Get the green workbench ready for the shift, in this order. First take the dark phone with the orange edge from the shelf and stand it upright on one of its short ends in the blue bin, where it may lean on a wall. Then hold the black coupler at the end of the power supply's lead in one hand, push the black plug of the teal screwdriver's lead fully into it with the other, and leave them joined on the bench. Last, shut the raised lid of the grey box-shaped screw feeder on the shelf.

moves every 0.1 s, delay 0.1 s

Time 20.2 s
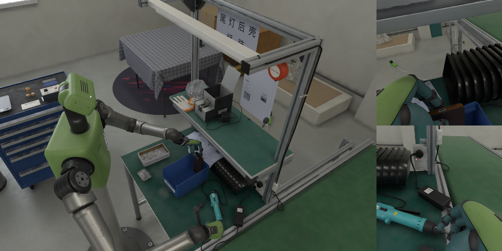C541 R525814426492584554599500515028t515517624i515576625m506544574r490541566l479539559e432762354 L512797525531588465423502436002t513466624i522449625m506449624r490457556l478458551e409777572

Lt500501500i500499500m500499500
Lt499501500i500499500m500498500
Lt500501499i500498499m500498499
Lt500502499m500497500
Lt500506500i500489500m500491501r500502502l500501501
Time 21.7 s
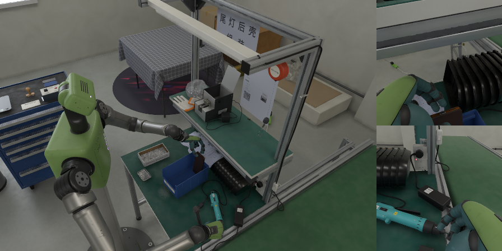C541 R525814426492584554599500515028t515517624i515576625m506544574r490541566l479539559e432762354 L511788524532588465423502436024t515472625i523434625m506434625r490460566l479461559e411775573

L490480492
L492488494
L496495496
hold
hold
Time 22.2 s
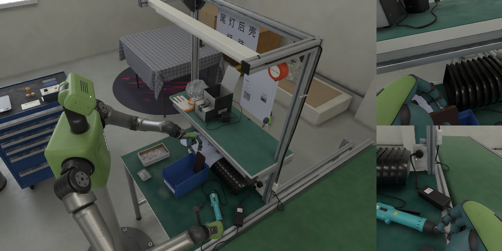C541 R525814426492584554599500515028t515517624i515576625m506544574r490541566l479539559e432762354 L507780521532588465423502436024t515473625i523434625m506434625r490460566l478461560e413773573

hold
Lt500501500i500499501
Lt500508501i499490502m499506496
Lt500522502i497476502m499519479
Lt500533500i496467499m499521463
Lt500531497i495472496m499515461
Li495482496m500504474
Li495494498m501500486
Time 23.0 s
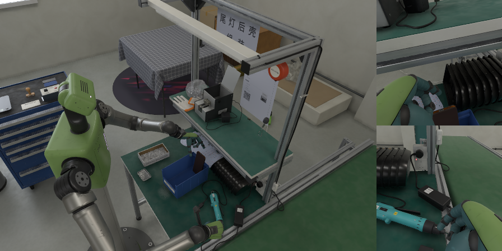C541 R525814426492584554599500515028t515517624i515576625m506544574r490541566l479539559e432762354 L508780521532588465423502436054t515499626i521405627m504454597r490460566l478461560e413774573

Lm501500493
Li498498499
hold
Lm500500499
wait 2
L502503494500504501500t501493502i500507502
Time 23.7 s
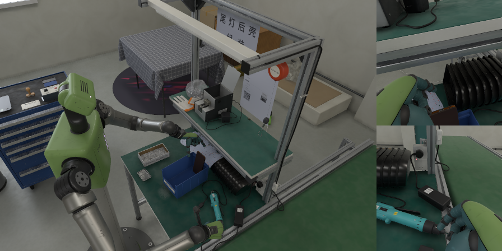C541 R525814426492584554599500515028t515517624i515576625m506544574r490541566l479539559e432762354 L508780521532588465423502436071t515512623i515394624m506456575r490460566l478461560e413774573

L505507485500510502500t501487502i500513502
L509512472499517504500t500484501i500516501
L512516462499524505500i500512500
L514521454499530505500t500491499i500510499
L515524452499533505500t500490500i500512500
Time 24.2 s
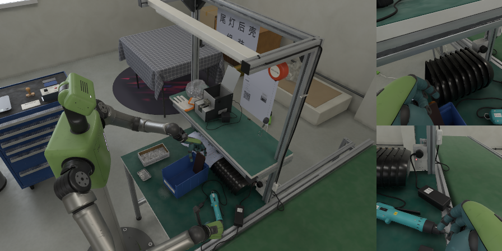C541 R525814426492584554599500515028t515517624i515576625m506544574r490541566l479539559e432762354 L510785512520589459412498452049t515497625i515410626m506456574r490460566l478461560e418773570

L514525452499535504500t500494500i500504500
L512525456500534501500t501481499i501516499m500500498r500500498l501499498
L509525460501533499500t500498500i500503500m500501500r500500499l501500500
L507525462501532497500t500498500i500502500m500500501r500500501
L504524464502532495500t499503500m500500501r500500501l500500501
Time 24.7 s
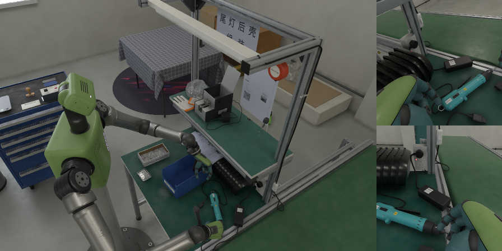C541 R525814426492584554599500515028t515517624i515576625m506544574r490541566l479539559e432762354 L516800486484590459402491519023t516480624i516427625m506456573r490460565l479461559e432770560

L502523467503531493500
L501521471503528492500
L500517478503522493500
L499512484502516495500
L500506490501510496500
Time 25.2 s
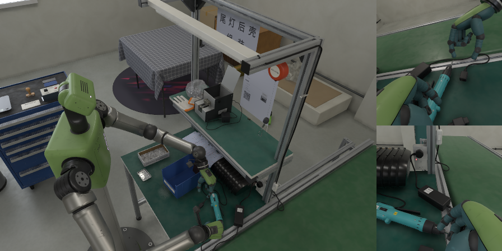C541 R525814426492584554599500515028t515517624i515576625m506544574r490541566l479539559e432762354 L516812470475593474425498566027t515483624i515424625m506456574r490460566l479461560e442768546

L500503496501504498500
hold
hold
hold
R500504501t500501500i500499500 L499503500t500495500i499504500
R499508503t500511499i501489499m500500499r500500499l500500499 L498508500
